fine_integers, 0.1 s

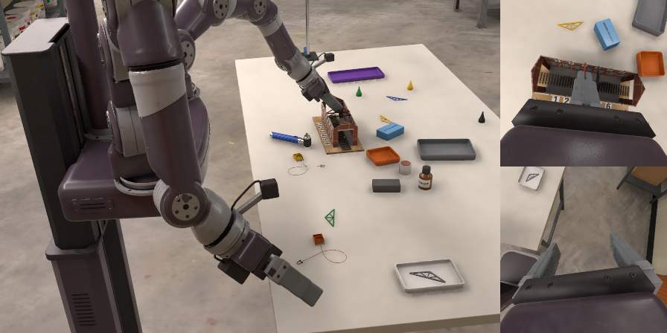R 302 -435 1060, 67 5 -74, 41 -85 32, 94. L 496 581 886, 64 5 -76, 7 -100 0, 1. Base. Camera 272 -1141 1660, -3 87 -49, 100 0 -6
30186,-43504,105966,26855,7834,10563,9400,49590,58076,88620,-29219,-1033,-10717,144,0,0,0

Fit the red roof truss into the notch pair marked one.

30183,-43512,105964,26864,7830,10569,9400,49579,58092,88963,-29207,-1046,-10729,48,4,-11,0
